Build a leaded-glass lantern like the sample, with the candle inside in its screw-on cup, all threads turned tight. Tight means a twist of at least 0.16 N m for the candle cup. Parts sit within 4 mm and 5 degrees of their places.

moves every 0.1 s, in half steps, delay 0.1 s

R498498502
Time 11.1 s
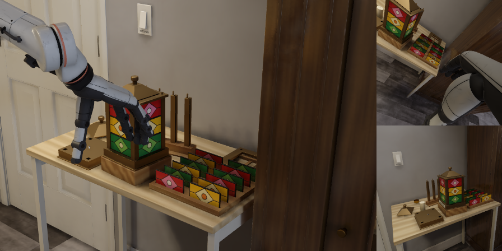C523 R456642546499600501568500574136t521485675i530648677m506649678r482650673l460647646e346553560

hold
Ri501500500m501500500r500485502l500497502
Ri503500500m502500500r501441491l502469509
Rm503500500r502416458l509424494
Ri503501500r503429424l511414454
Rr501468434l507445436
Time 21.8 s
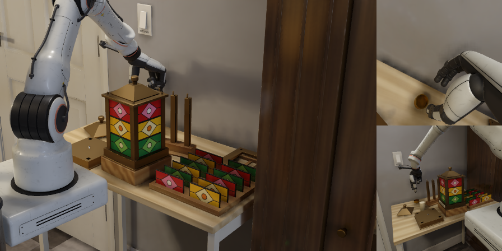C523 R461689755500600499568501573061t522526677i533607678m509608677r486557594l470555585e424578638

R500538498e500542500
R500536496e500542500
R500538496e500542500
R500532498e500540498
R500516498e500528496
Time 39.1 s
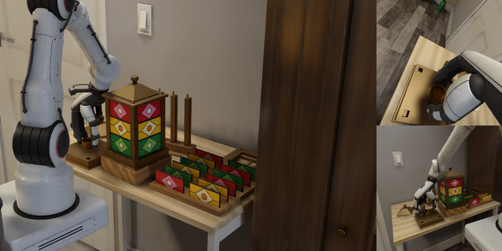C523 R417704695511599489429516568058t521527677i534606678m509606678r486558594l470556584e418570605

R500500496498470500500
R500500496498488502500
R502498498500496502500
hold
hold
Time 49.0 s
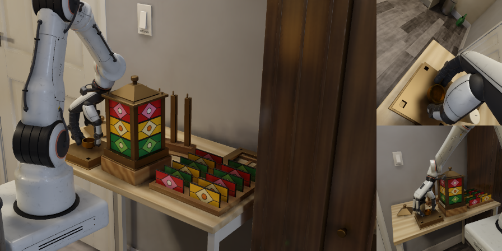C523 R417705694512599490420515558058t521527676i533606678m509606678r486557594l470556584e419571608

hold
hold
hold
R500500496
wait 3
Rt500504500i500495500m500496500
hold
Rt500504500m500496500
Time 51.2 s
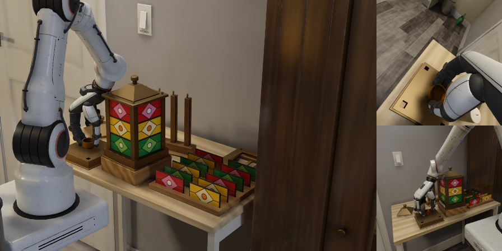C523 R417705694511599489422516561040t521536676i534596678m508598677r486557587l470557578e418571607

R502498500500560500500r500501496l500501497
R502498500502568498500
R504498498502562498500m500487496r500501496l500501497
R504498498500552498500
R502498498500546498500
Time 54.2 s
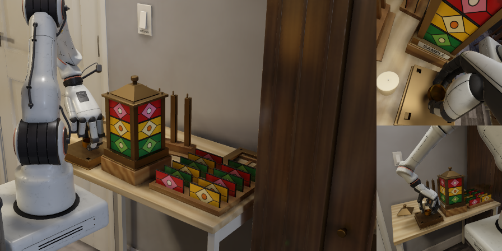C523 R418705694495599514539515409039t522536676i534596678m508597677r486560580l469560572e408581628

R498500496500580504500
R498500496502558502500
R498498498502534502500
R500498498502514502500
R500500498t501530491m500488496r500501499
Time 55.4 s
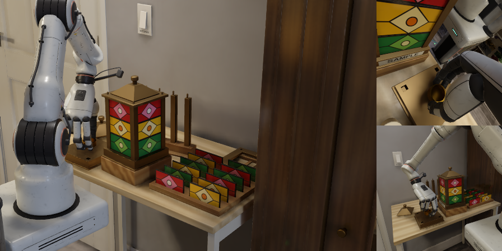C523 R417705694503599514484514402043t522533676i534597678m508598677r486561579l469560572e412583630

R502500498502468500500t500498500i500502500m500502500
R502500498502444500500t500494500i500508500m500507500r500499502l500499502
R504498498500420500500t499494500i499508500r500495505l501496504
R504496500500404500500i499506500r500497509l500498506
R504498502500398498500t500499500i500501500r500499505l502497505
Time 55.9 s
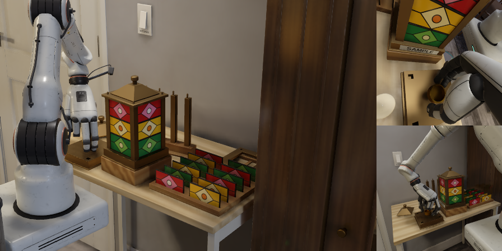C523 R418705694492599514541515410058t521527676i533606678m508605677r486557585l469556576e408580626

R502498500500394498500r500500503l501499507
R500498500500394498500r500500503l501499506
R502496502502396498500l500501504
R502496502502396498500m500500501r500500503l500500502
R500496502502394498500r500500503
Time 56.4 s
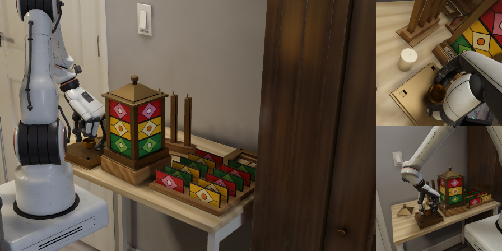C523 R418705694484599501598516485057t522527676i534606678m508606677r486557590l469556584e406573613

R498498502502394500500r500500503
R498498500502396500500r500500503
R498496500502398500500
R500496498502410500500
R500496498502428500500
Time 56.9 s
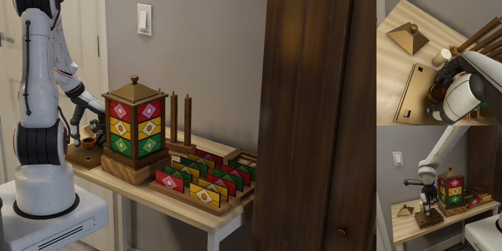C523 R417705694489599487569517571057t522527676i534606678m509606678r486557594l469555584e409568598

R500498500502438500500
R500498500502448502500
R502496498502456502500
R502496498502462502500
R500498498502468502500
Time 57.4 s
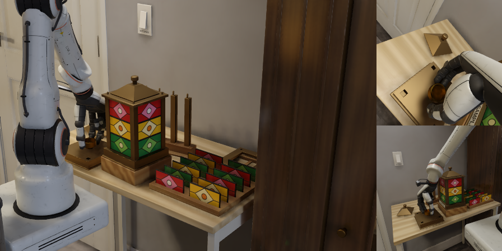C523 R417705694496598483528517595057t522527676i534606678m509606678r486557594l469555584e411567595

R502498500502470502500
R502498498502470500500
R502498498500470500500
R500498498500470502500
R500498500500468502500
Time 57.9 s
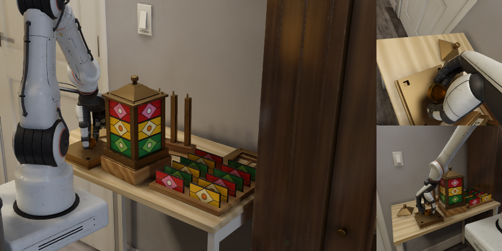C523 R417705694500599483499517599057t522527676i534606678m509606678r486557594l469555584e413567596

R500500498500468502500
R500498498500464502500
R500498498502458502500
R500498498502454500500
R500498498500448500500
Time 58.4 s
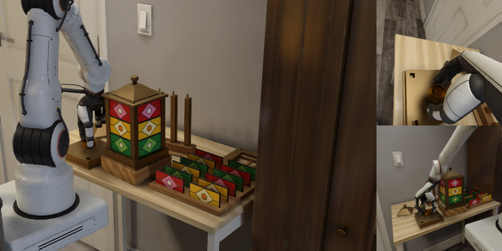C523 R417705694506599485463516592057t522527676i534606678m509606678r486557594l469555584e415568599

R500498496498438502500
R500500496498430502500
R502500496500440502500
R502500496500458502500
R502498496498478500500
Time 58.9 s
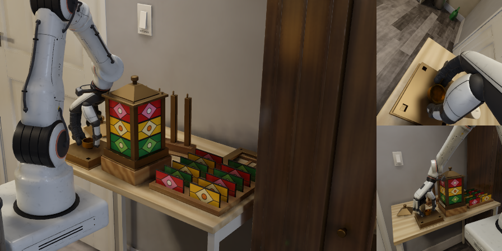C523 R417705695512599490423515563057t522527676i534606678m509606678r486557594l469555584e418570606

R502500498498494500500
hold
hold
Rt500502500i500498500m500497500
Rt500505500i500495500m500494500
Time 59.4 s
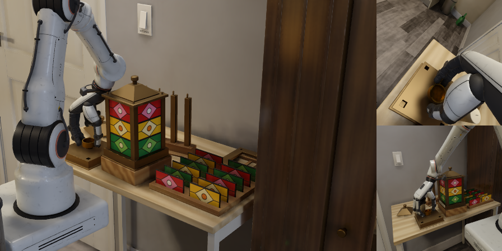C523 R417705694512599490420516558057t522528676i534605678m508605678r486557594l469555584e419571608

hold
Rt500504500i500495500m500494500
Rt500503500i500495500m500494500
Rt500503500i500495500m500499499
Rt499504500i500499500
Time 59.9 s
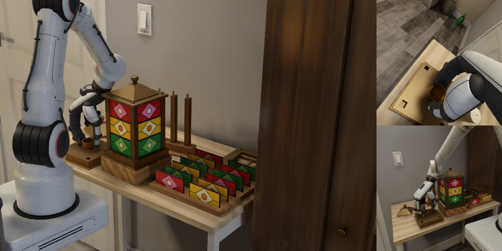C523 R417705695512599490420516558044t522533677i534598678m508599678r486557594l469555584e419571608

Rt500504499i499498499m500496498r500500499l501500500
Rt501515496i499493498m500490497r500501496l501501497
Rt502526493i498486497m500484496r500500496l501501496
Rt502529492i498485496m500484495r500500496
R500496498500512500500m500484495r500500496l501501496
R502496498500530500500t503529492r500500496
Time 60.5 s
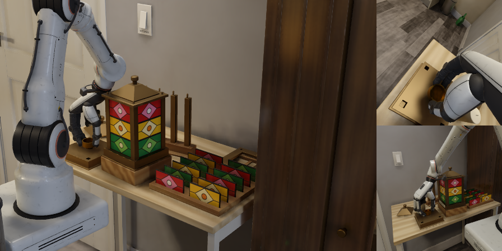C523 R417705695512599490422516560040t521535676i534596677m509597678r486557589l470556580e419571608

R502498498500550500500r500501496l501501497
R502498498500566498500r500501496l500501497
R502496498500568498500
R502496498502558498500i498486497r499501496l500501497
R502498498502552498500
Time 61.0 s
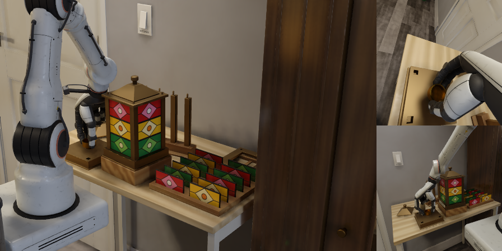C523 R417705695504599485464516592040t522535676i534597677m509597678r486558583l470558575e415568600

R500498496500546498500r499501497l500501497
R500498496500538498500
R500498496500534498500i498485496r500502498l500501499
R502498496498532498500
R500498496498532500500
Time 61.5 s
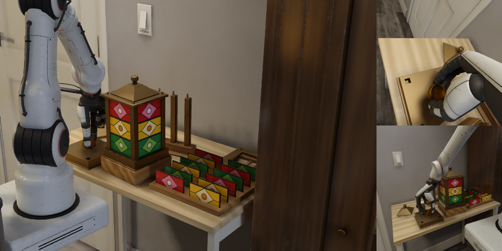C523 R417705694499599484500516599040t522536676i534597678m509597678r486560580l469560572e413567596

R500498496498530500500
R500498496500530498500
R500498496498530498500
R500498496498532500500
R502498496498536500500
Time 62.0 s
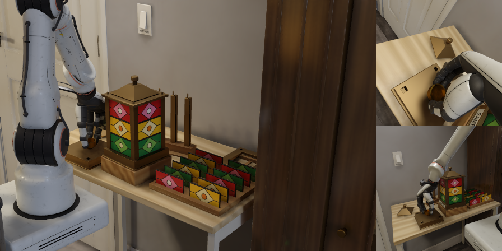C523 R417706695495599485528516595040t522536676i534596678m509597678r486560580l469560572e411567595

R500498496498538498500
R500498496498544498500
R502498496498556500500
R502498496500566500500
R502498496498578498500
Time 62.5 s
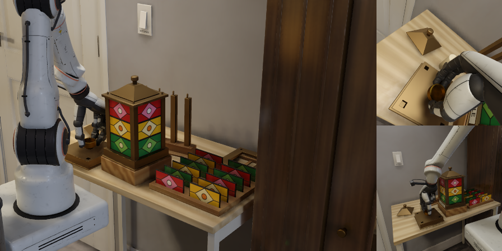C523 R418705695489599489569516571040t522536676i534596678m509597678r486560580l469560572e409567597

R502498496498592500500
R502498496498602500500
R500498496498606500500
R500498496498608500500
R500498494498606502500
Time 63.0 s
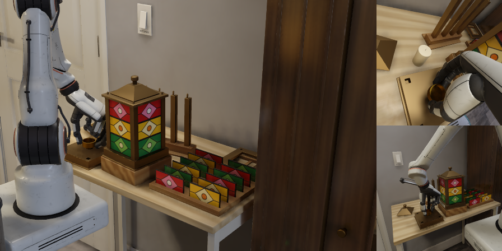C523 R418705694485599503598515487040t522535676i534596678m509596678r486560580l469560572e405572611

R500498496498606502500
R498498496498606502500
R498498496498606502500
R498498496500606504500
R498498496500602504500
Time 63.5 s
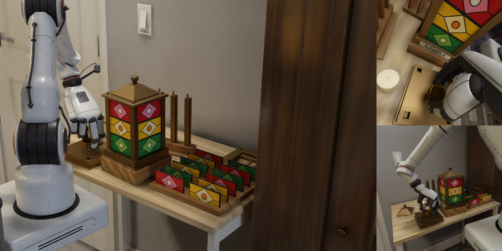C523 R417705694495599514542515410040t522535676i534596678m509596678r486560580l469560572e407580626

R498498498500594504500
R498498498500576502500
R500498498500550502500
R500498498502526502500
R500498498502510502500
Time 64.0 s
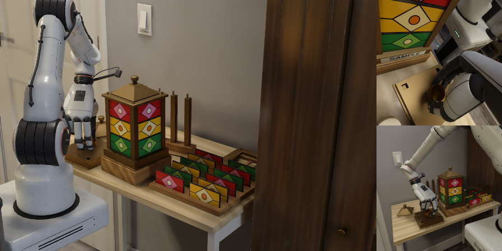C523 R417705694503599514485514402040t522535676i534596678m509596678r486560580l469560572e412583630

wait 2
Rt501521495i498490498m499490497
R502498498t500506499i500497499m500497499
Rt500499500i500501500m500501500
R500498498502498500500t500499500i500501500
R502498498502486500500t500498500i500502500m500502500
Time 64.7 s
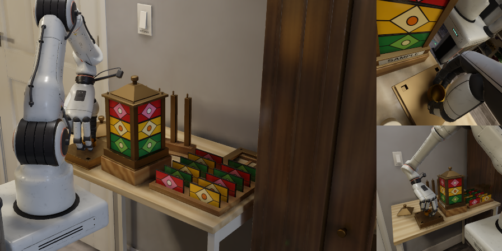C523 R417705694502599514484514402043t522533677i534598678m509598678r486560580l469560572e412583630

R502498498500470500500t500498500i500502500m500502500
R502498498500444500500t500494500i500506500m500507500r500499502l500499502
R502498500500420500500i500507500m500508500r500499505l501497504
R502498500500404500500t499496500m500505500r500499505l501497508
R502498500500398498500i499502500r500498509l500499504
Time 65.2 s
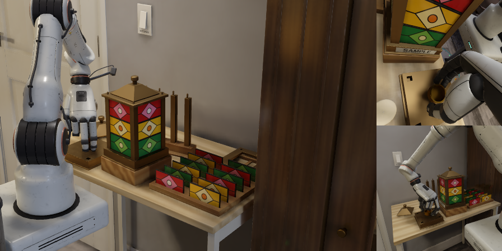C523 R418705694494599514532515406057t522528677i534605678m509606678r486559583l469558575e408580627

R502498500502396498500l500499502
R502498500502396498500r500499507l500500502
R500498500500396498500r500500503
R500496502500394498500r500500503l501500502
R500496502502394500500l501500502
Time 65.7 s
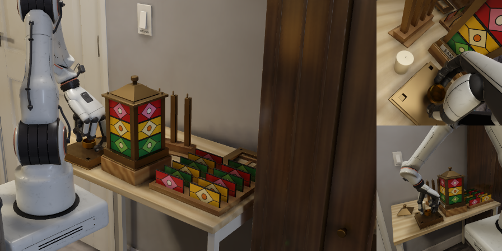C523 R418706694484599502596516476058t521527677i533606678m509606678r486557593l469557581e405573613

R500498500502396500500l500500502
R498498500502396500500l500500502
R498498500502396500500
R498496498502412500500l501499501
R500496498504428500500l501499501
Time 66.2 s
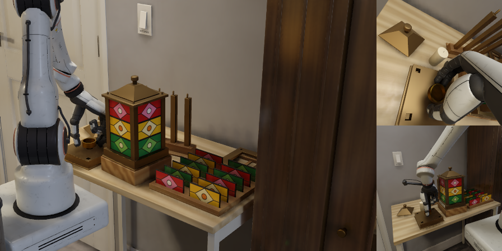C523 R418706694488599487573517566058t521527677i533605678m509606678r486557594l469556583e409568598

R500498500504438500500
R500498498502448502500l500500501
R500498498500458502500
R502498498502464502500
R502498498502466502500
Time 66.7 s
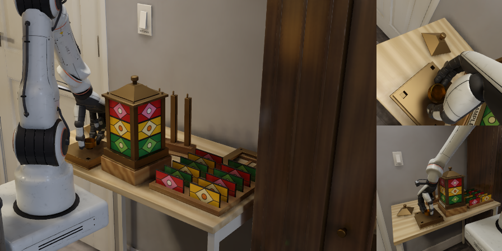C523 R417706694496599483531517594058t521527677i533605678m509606678r486557594l470556585e411567595

R502498498500470502500
R500498500500472502500
R500498500500470502500
R500498498502470500500
R500500498502468500500
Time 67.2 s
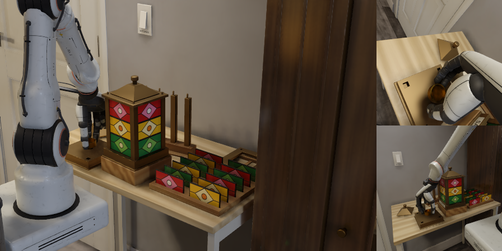C523 R417705694500599483502517599058t521527677i533605678m509606678r486557594l470556585e413567596

R500500496500468502500
R500498498500464502500
R500496498500458502500
R500498498500454500500
R500500498500448500500
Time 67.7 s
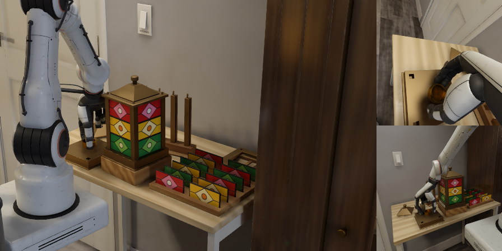C523 R417705694505599484468516593058t521527677i533605678m509606678r486557594l470556585e415568599

R500500496500438502500
R500498496500430502500
R502498496500440502500
R502500496498458502500
R502500496498478500500
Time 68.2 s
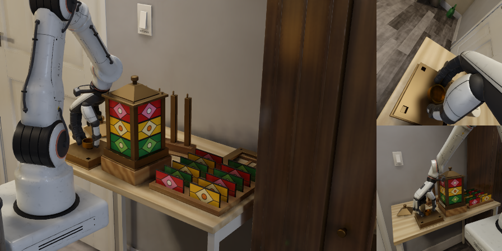C523 R417705694512599490423515562058t521527677i533605678m509606678r486557594l470556585e418571607

hold
hold
hold
Rt500502500i500498500m500497500
Rt500505500i500496500m500495500
Ri500496500m500495500
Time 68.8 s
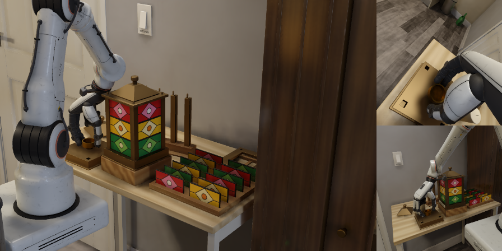C523 R417705694512599490420516558056t521528677i533604678m509605678r486557594l470556585e419571608

Rt500504500i500496500m500495500
Rt500504500i500496500m500495500
Rt500504500i500496500m500495500
Rt500504500i500496500m500500499
Ri500499500m500497499
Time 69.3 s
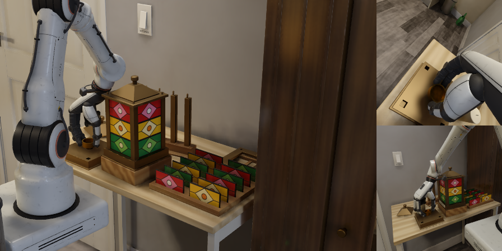C523 R417705694512599490420516558044t521534677i533598678m509600678r486557594l470556585e419571608

Rt501514497i499494499m500491497r500501497l501500497
Rt502525493i499488497m500485495r500500496
R500498498500502500500t502530491i498485496m500484494r500500496l501501496
R500498498500512500500r500500496l501501496
R500498498500528500500t502530491i498485496m499483495r500500496
R502498500500550500500r500500496l500501497
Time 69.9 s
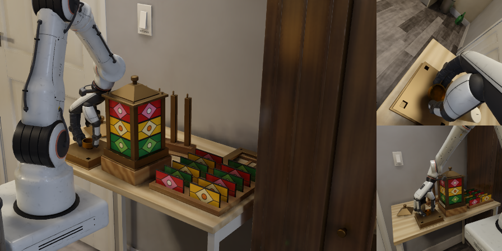C523 R417705694512599489424516563040t521536676i533597678m509598677r486557589l470557579e418571607

R502498500500568500500r500501496l500501497
R502498500500566498500
R502498498502556498500r499501496l500501497
R502498498502550498500
R502498498500544498500r499501496l500501497
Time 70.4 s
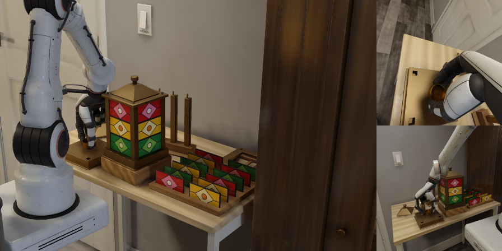C523 R417705694504599485469516594040t521536676i534597678m508598678r486558583l470558575e414568598

R502498498500538498500
R502498498500534498500
R502498498498532500500r500502499
R502498498498532500500
R502498498500530498500
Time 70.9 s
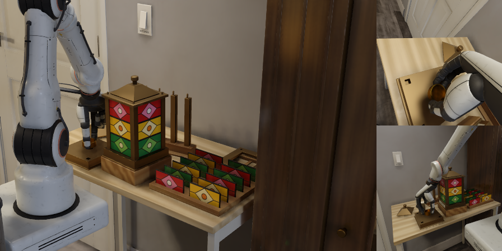C523 R417706694499599484503516599040t522536676i534597678m508598678r486560580l469559573e413567596

R502498498500530498500
R502498498498532500500
R502498498498532500500
R502498498498534500500
R502498496498538500500
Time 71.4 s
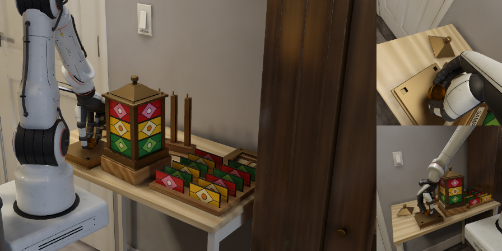C523 R417706694495599485531516594040t521536676i534597678m508598678r486560580l469559573e411567595

R504498496500546500500
R504498496500558498500
R504498496498564498500
R502498496498576500500
R504498496498592500500
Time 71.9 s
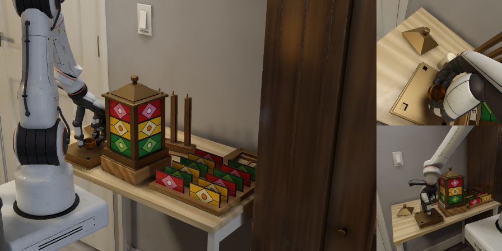C523 R418705695489599490573515566040t522536676i534597678m508598678r486560580l469559573e408568599

R504498496498602500500
R502498494498606500500
R502498494498604502500
R502500494498604502500
R500498494498606502500
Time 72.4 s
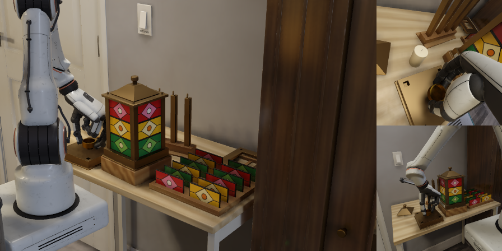C523 R418705694486599504596515477040t522536676i534596678m508597678r486560580l469559573e405574615

R500498494498606502500
R500500494498604504500
R498500494500604504500
R498498496500600504500
R498498496500592504500
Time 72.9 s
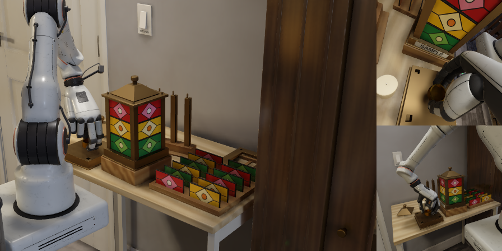C523 R418705694496599514533514407040t522535676i534596678m508597678r486560580l469559573e409582628

R498498496500574504500
R498498496502550504500
R500498498502526502500
hold
hold
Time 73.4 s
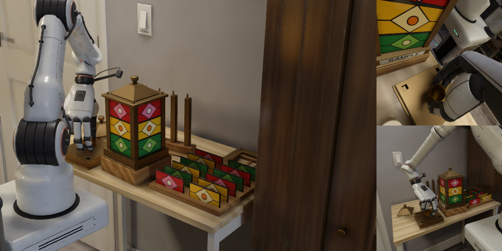C523 R417705694504599513483514402040t522535676i534596678m508597678r486560580l469559573e412583631

Rt500520495i499491498m500490497
Rt500506499i500497499m500497499
Rt500499500i500501500m500501500
R500498498502498500500t500499500i500501500m500501500
R500498498502488500500t500499500i500502500m500502500
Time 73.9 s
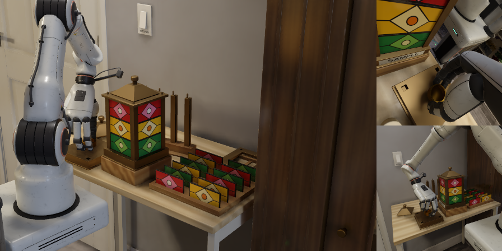C523 R417705694503599514484514402044t522533677i534598678m508599678r486560580l469559573e412583630

R502498498500474500500t500498500i500502500m500502500
R502498498500452500500t500494500i500506500m500507500r500499502l500499502
R502498498500432500500t499494500i500507500r500499505
R502498500500416500500r500499505l501497507
R502500500500408500500m501501500r500498509l501499505
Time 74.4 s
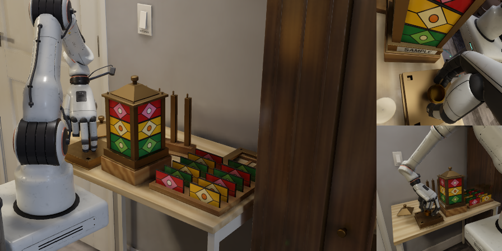C523 R418706694494599514533515407057t522527677i534605678m508606678r486559584l469557576e408581627

R502498500500412500500l500499503
R502498500502424498500r500499507l500500502
R502498500502446498500r500500503l500500502
R500498498500466498500r500500503l501500502
R500498498500484498500t500501500l501500502
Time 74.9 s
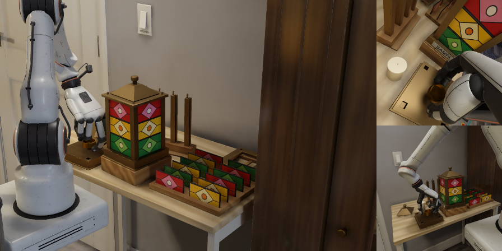C523 R418706694487599508581515443058t521526677i534606678m509606678r486557593l469556581e405576620

Rl500500502
Rl500500502
Rl500500502
R502498498500500500500t500503500i499498501m500496500l501499502
Rt500505500i499496501m500494500
Rt500505500i500495500m500494500
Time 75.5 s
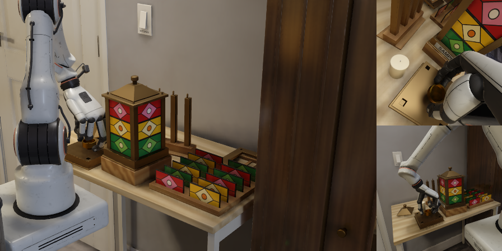C523 R418705694487599508582515445053t522529677i533604679m509602678r486557594l470556585e405576620

Rt500504500i500493500m500494500
Rt500504500i500493500m500494500
Rt500504500i500494500m500499500
Rt500504499i500497499m500496498r500500499
Rt501516496i499492497m499491496r500501496l500500497
Rt502527493i498487496m499485495r500500496l501500496
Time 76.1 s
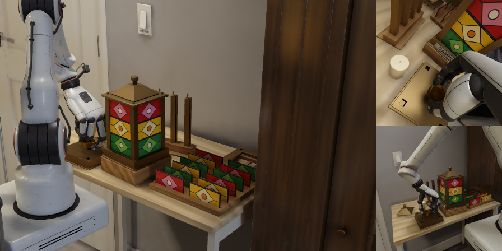C523 R418705694487599508582515445043t522533677i534597678m509598678r486557594l470555585e405576620

Rt502531491i498485496m499484494r500500496l501501496
R500498498500502500500i498485496r500500496l501501496
R500498496500510500500r500500496
R500498496500522502500m500484495r500501496l501501497
R500498496500536502500r500501496l500501497
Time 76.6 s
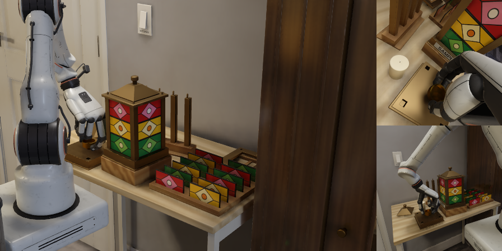C523 R418706694488599508579514441040t522535676i534596678m509597678r486557587l470557578e405577621

R498498496500546500500
R498498496502540500500r499501496l500501497
R500498496502528502500
R500498498500514502500r499501497l500501497
R500498498
